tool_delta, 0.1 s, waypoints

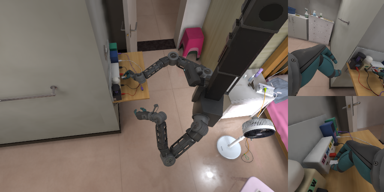R -165 1503 1066, -74 67 -4, -3 2 100, 6, tips 16 32 125, 16 62 126, 7 44 66, -10 42 59. L -22 1348 655, -24 64 73, 95 -1 32, 14, tips 16 -26 125, 15 -68 125, 6 -44 74, -10 -40 66. Base. Camera 2357, 1 87 50, 100 -1 0

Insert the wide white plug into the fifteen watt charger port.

R502501507499499499494t500506499i501494499m500500499r500500500 L500501500501500499501t500500500i500500501m500500499r500500499 B500500500
